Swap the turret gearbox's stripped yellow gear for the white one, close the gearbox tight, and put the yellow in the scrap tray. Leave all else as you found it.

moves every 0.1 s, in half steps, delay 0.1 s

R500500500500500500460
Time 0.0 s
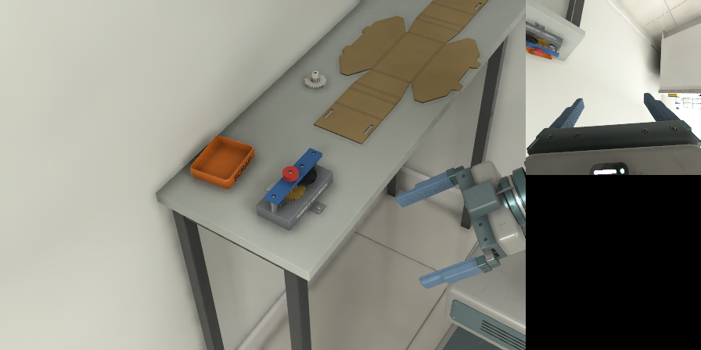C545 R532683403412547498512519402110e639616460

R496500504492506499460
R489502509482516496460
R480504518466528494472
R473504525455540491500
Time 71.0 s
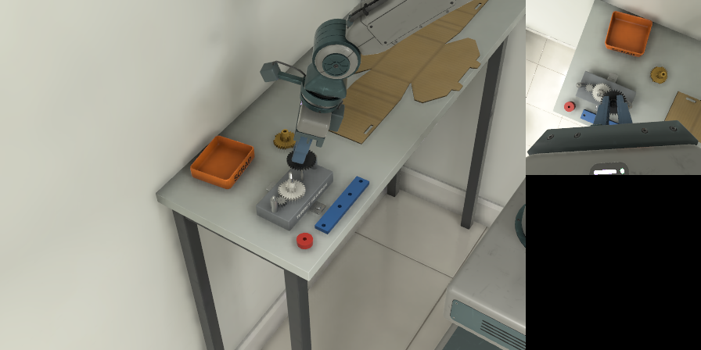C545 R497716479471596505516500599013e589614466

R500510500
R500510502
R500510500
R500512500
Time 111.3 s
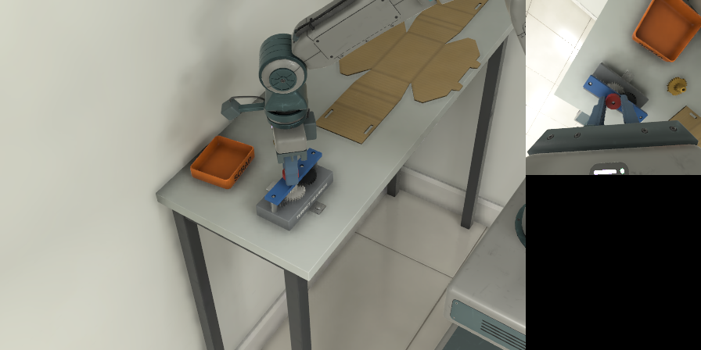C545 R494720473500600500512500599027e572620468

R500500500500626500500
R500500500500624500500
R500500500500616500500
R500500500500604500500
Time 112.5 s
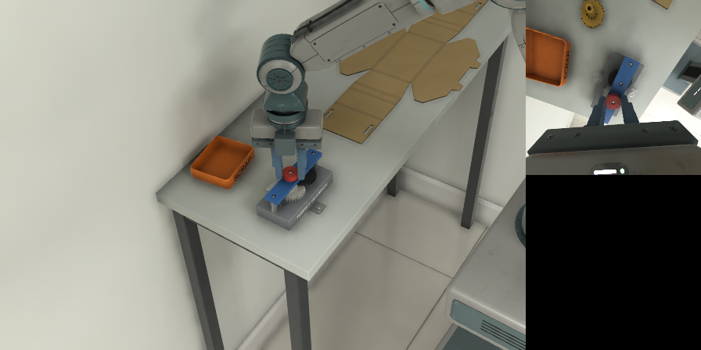C545 R494720473500600500599500486027e571619462

hold
R500500500500520500500
R500500500500540498500
R500500500500554498500
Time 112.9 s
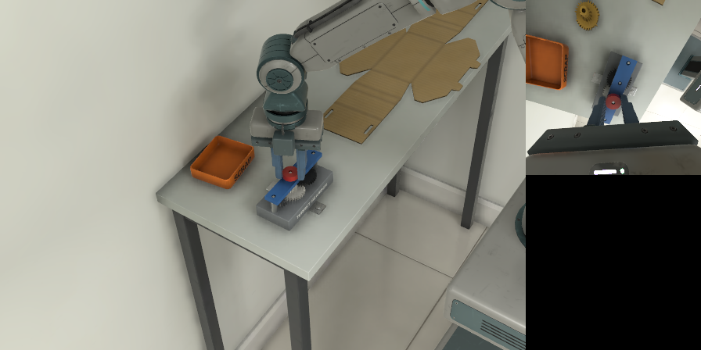C545 R494720473500600500596500473027e571619461

R500500500500560500500
R500500500500560498500
R500500500500552498500
R500500500500542500500
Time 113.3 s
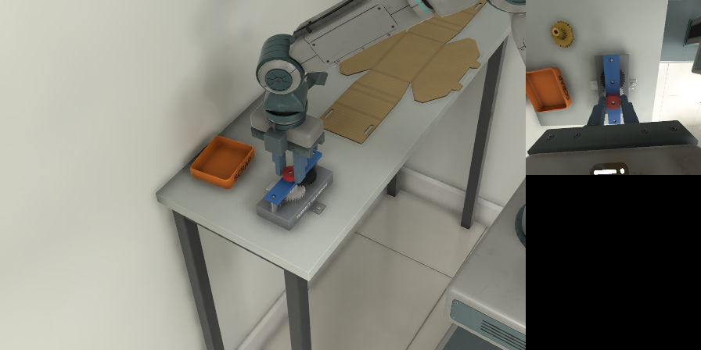C545 R494720473500600501578500438027e570620459

R500500500500534500500
R500500500500520500500
hold
hold
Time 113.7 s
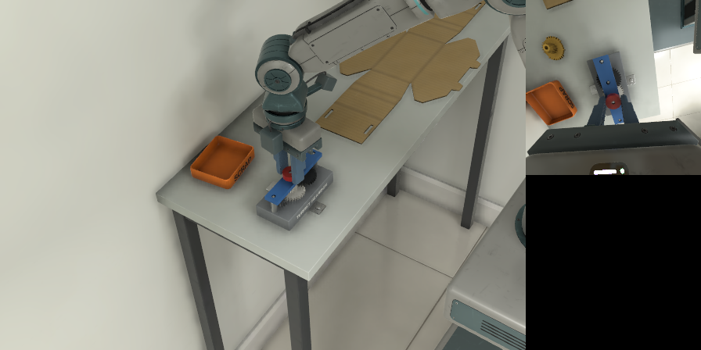C545 R493720472500600501568500427026e570620459

R500500500498512500500
R500500500498522500500
R500500500500524500500
R500500500500522500500
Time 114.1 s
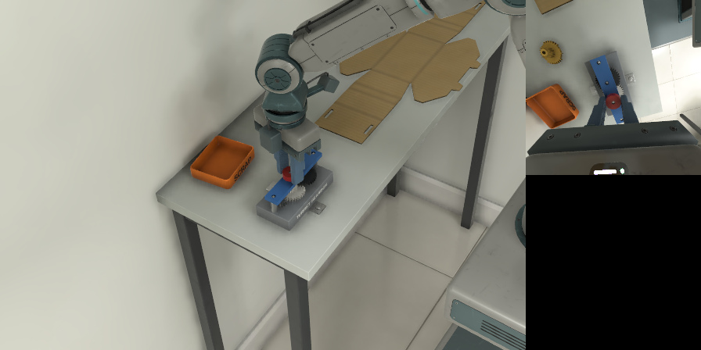C545 R493720472500600500561500421026e570620459

R500500500500516500500
R502500500500512500500
hold
hold
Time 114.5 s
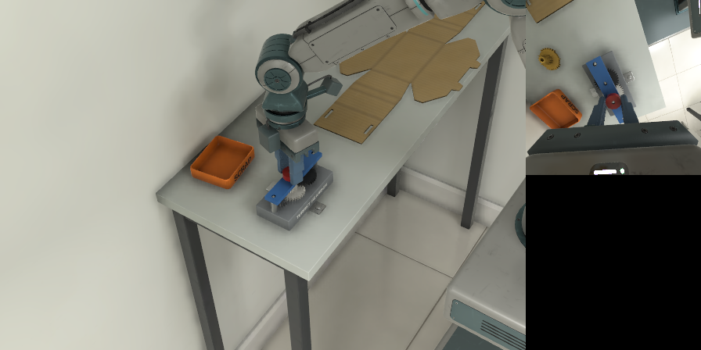C545 R493720472500600500555500416026e570620458

R502500500500504500516
hold
hold
hold
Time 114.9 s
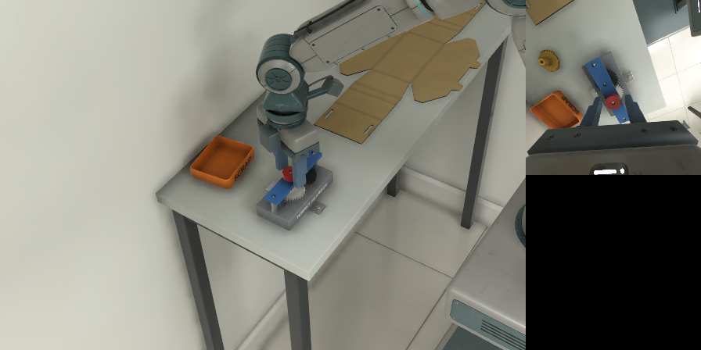C545 R494720473500600500554500416042e570620458

hold
R500498500
R500494500
R500482500
R500468504500498500485
R498466518500490502500
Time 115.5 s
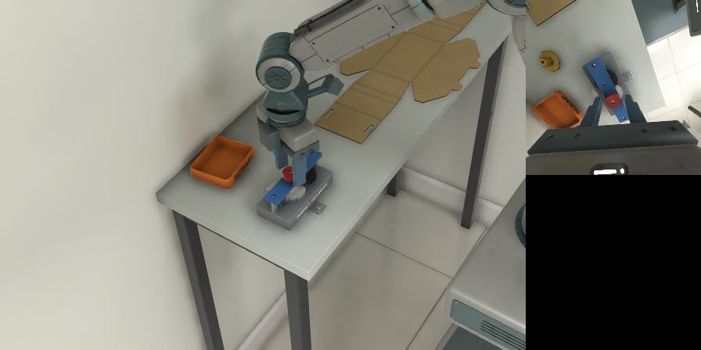C545 R494718472500600500554500416042e572619458

R496472534502478502500
R497482546504458504500
R497490550507440509500
R496496554509424511500
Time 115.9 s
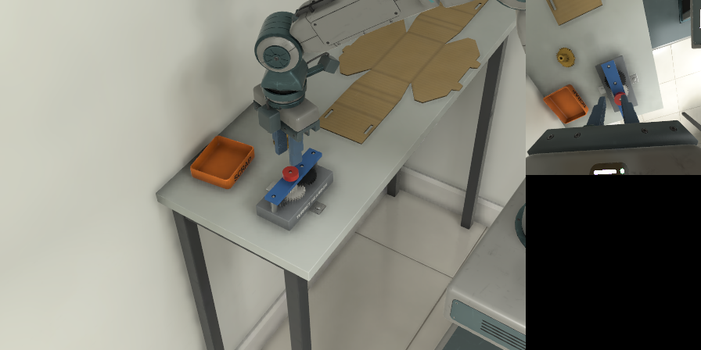C545 R493713480497600501570503429027e574618461

R495498552513414511500
R495500552515410510500
R497500552517410510500
R496500554519410508500
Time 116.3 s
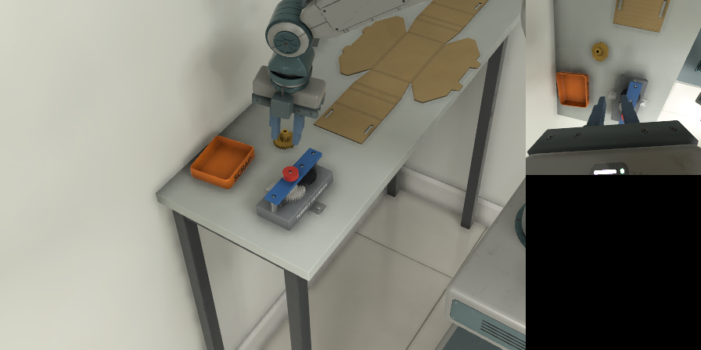C545 R492713490488599506597513482027e577617464

R497502552521410508500
R497504552525412507500
R497508550528412505500
R497512548528414503500
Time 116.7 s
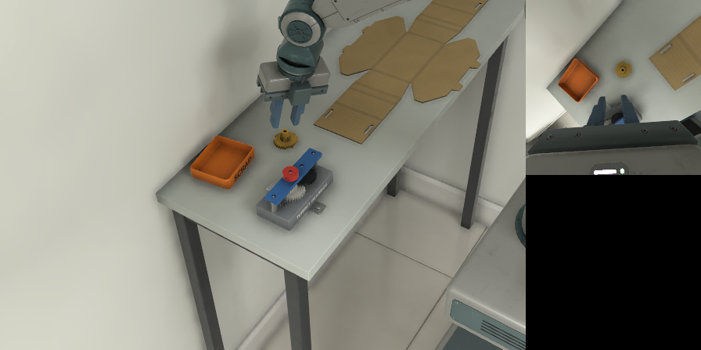C545 R492713501478597511588515544027e579617468

R497518548528420503500
R495528544526432503500
R496538536522446500500
R498538522514468499500
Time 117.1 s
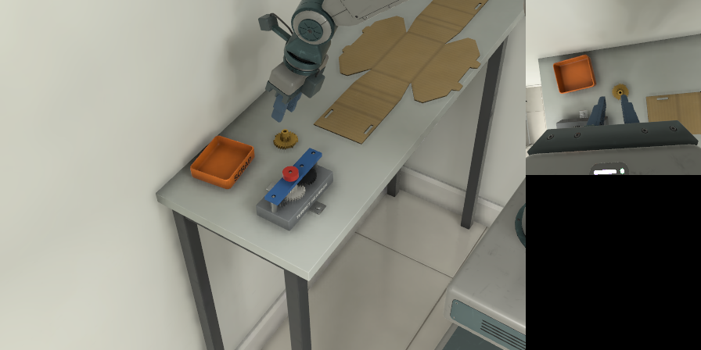C545 R491718510469594515553504585027e579618473

R501530510506484501500
R502518502
R500510502
hold
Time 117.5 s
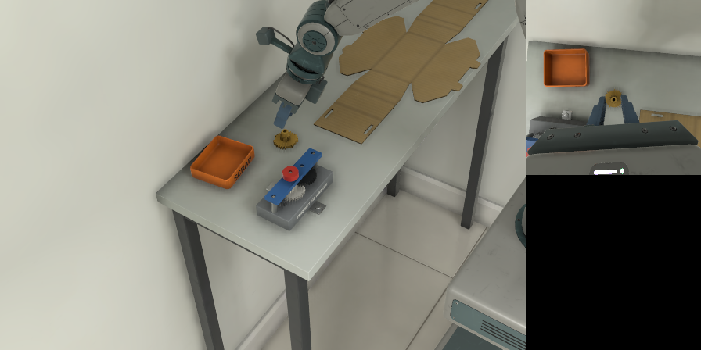C545 R491723513468593515543500590027e577619474

hold
hold
R500500500
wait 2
R500516500
R500532500
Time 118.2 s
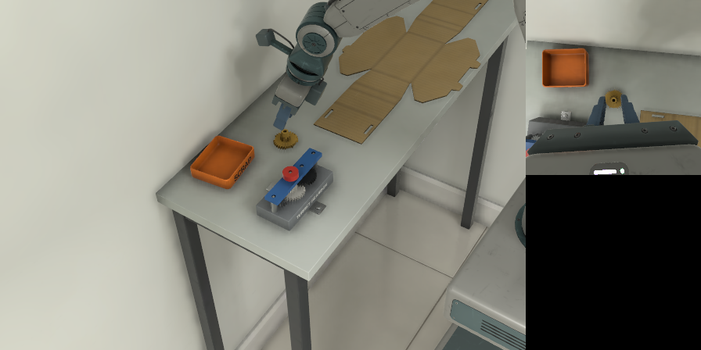C545 R491725513468593516543500590027e576619475

R500538500
R500530500
R500518500
R500508500
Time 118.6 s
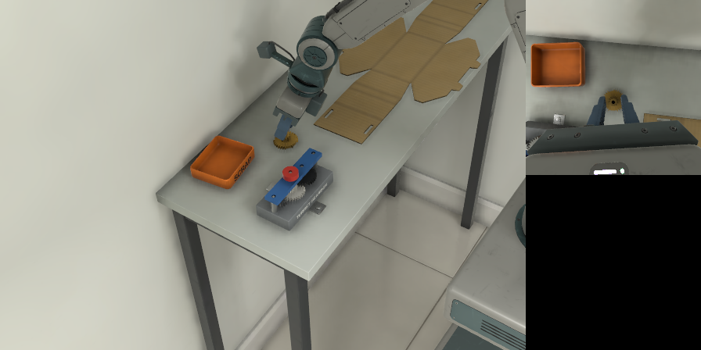C545 R491731513468593515543500590027e573621476

R500502500
hold
R500500500500500500473
hold
hold
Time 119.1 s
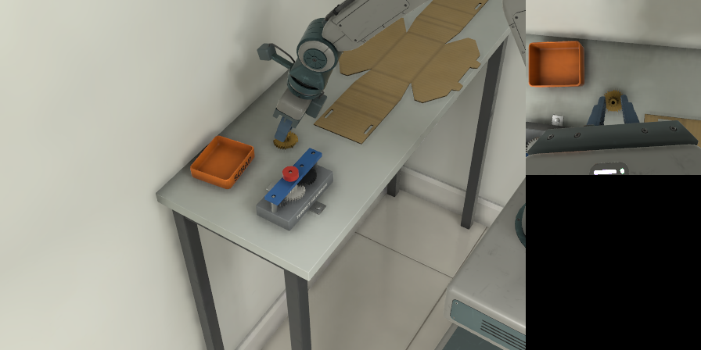C545 R491731513468593516543500590012e573621476

hold
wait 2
R498482500
R496464498
R487448493500498500500
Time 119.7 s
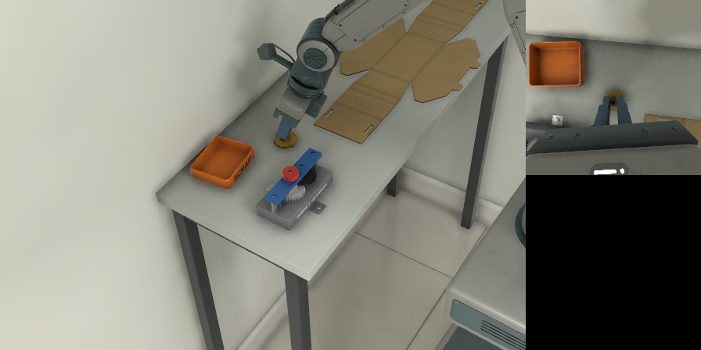C545 R491729513468593516543500590012e575620476

R473444487500494500500
R450452477500490500500
R429464464500486500500
R414484457500484500500
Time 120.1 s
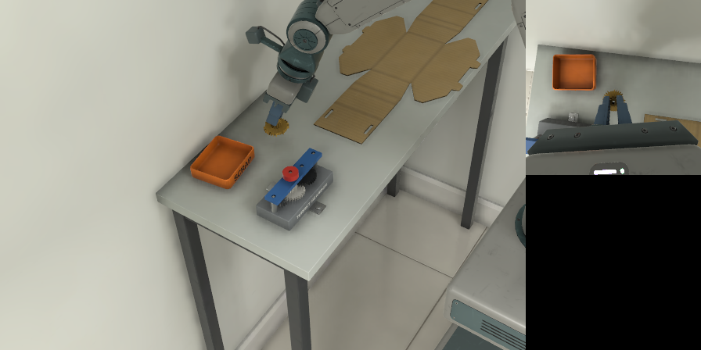C545 R484719509467593514539500592012e573620474

R410496454500484500500
R420504459500486500500
R435508467500490500500
R458512477
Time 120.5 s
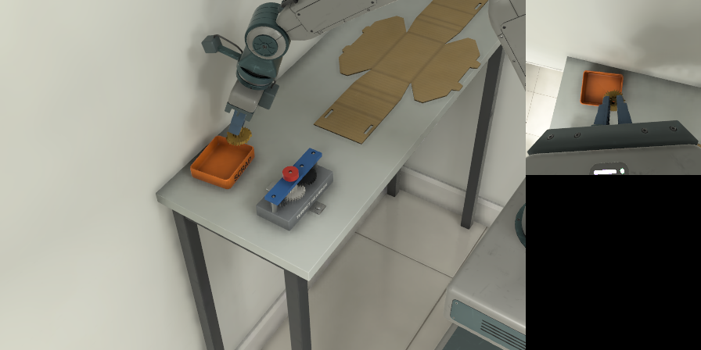C545 R466718501466594510529500596012e563626475

R477514488
R490512495500500502500
hold
hold
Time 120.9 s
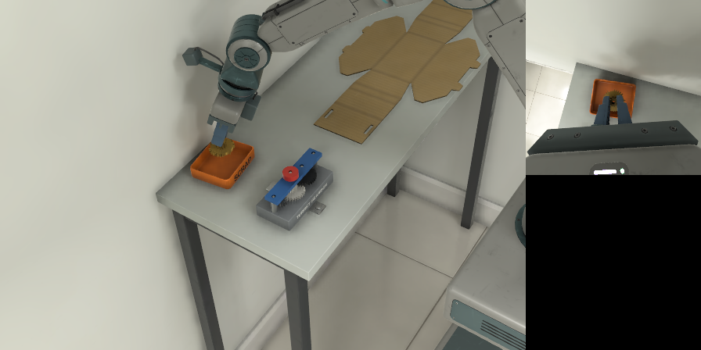C545 R462721498466593510528500596012e560628475

R502500500
hold
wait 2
R496518500
R492536497
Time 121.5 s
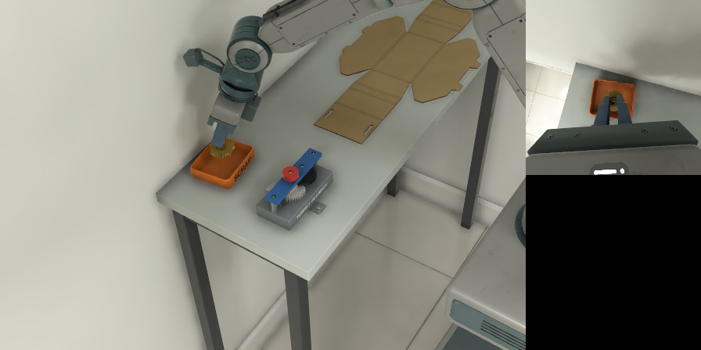C545 R462721498466593510528500596012e559628475

R492544497
R498536500
R500526500
R500518500
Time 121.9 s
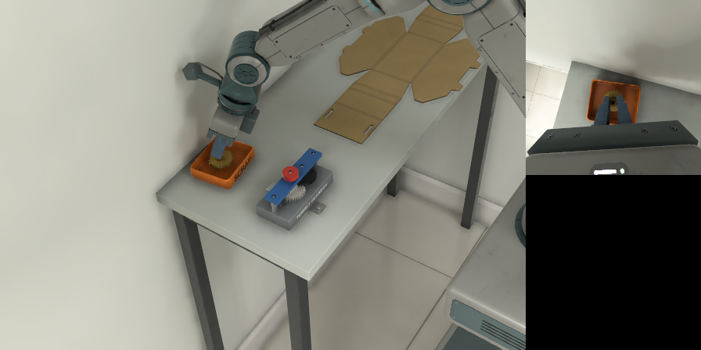C545 R461729498466593510528500596012e556630476

R500510500
hold
hold
R500502500500500500515
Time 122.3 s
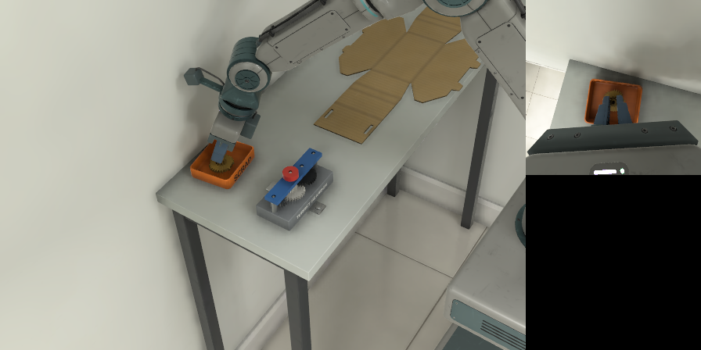C545 R461730498465593510528500596012e555631476

hold
R500498500
R502494500
R502480500
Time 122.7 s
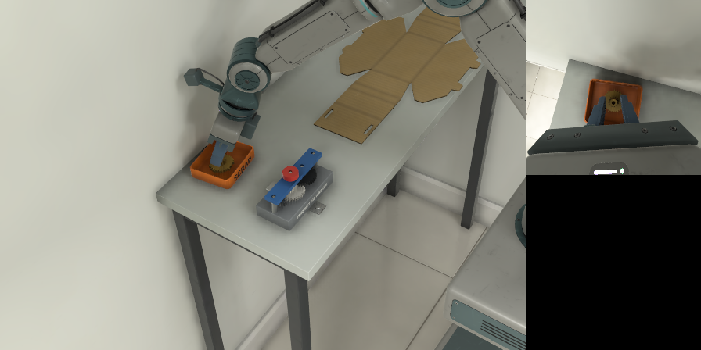C545 R461730498465593510528500596027e556631476

R502462500500500500540
R504440498500500500540
R515424496500500498523
R535414490498500496500
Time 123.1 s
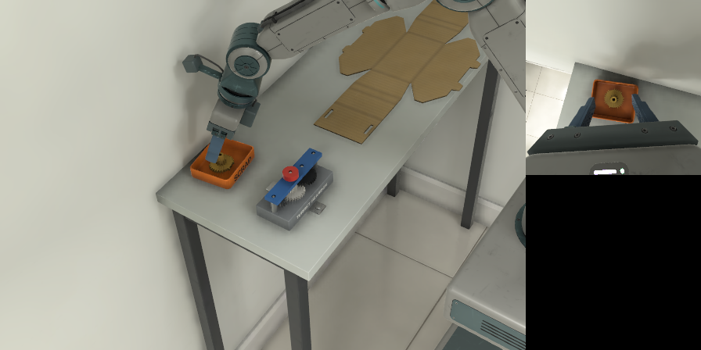C545 R462719498466593510528500596080e560627475

R558412484499500494500
R577422480499498492500
R585438479499498492500
R579458480497500494500
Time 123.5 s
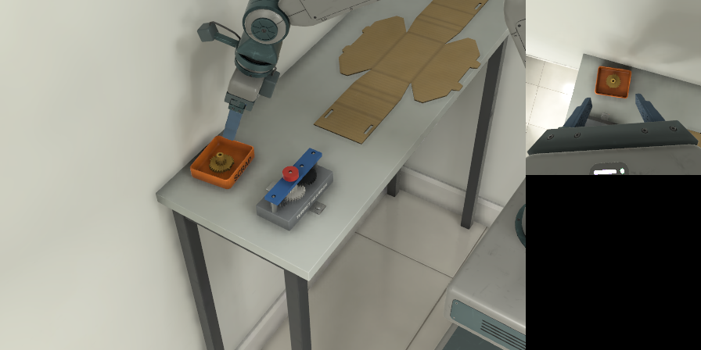C545 R476703494470595509527499596080e575619470

R566470483
R545482489498500496500
R529488491
R515494496500500498500
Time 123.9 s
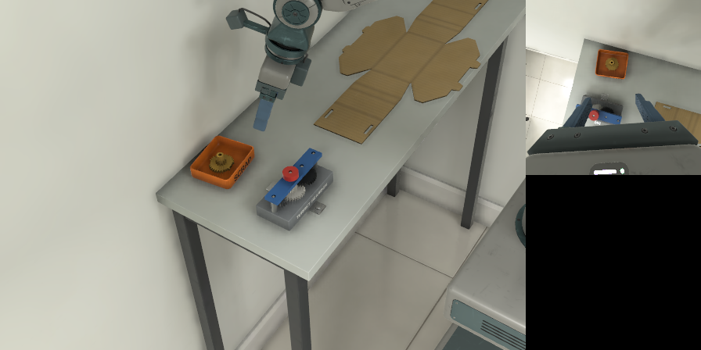C545 R486699491472596508527500596080e584615466

R508496499
hold
R500500500
hold
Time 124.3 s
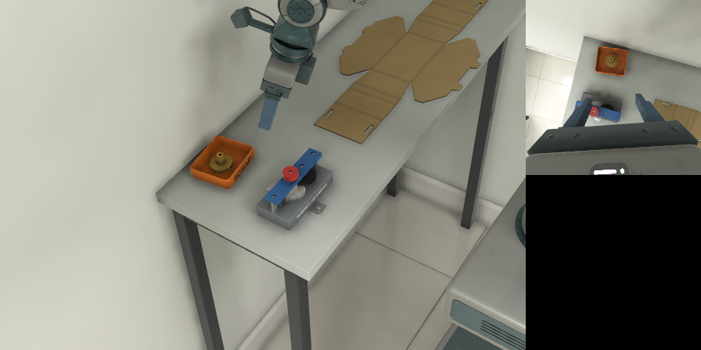C545 R487698491472596508528500596080e585615465

hold
hold
hold
hold
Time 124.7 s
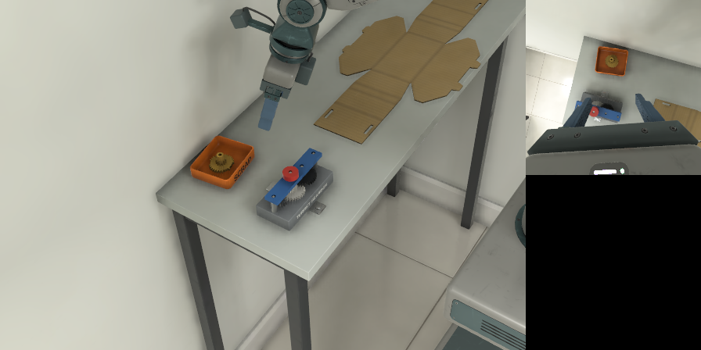C545 R487698490472596508527500596080e585615465

hold
hold
hold
hold
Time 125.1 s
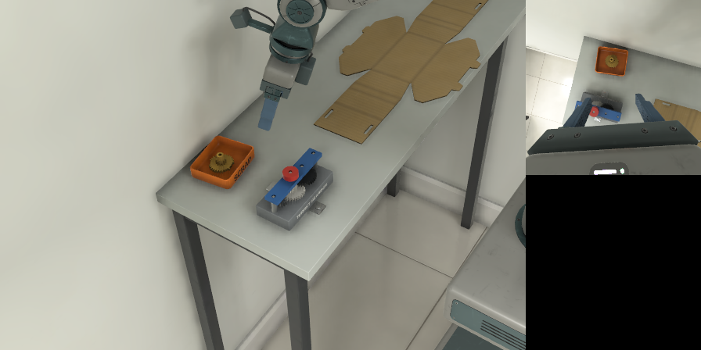C545 R487698490472596508527500596080e585615465

done
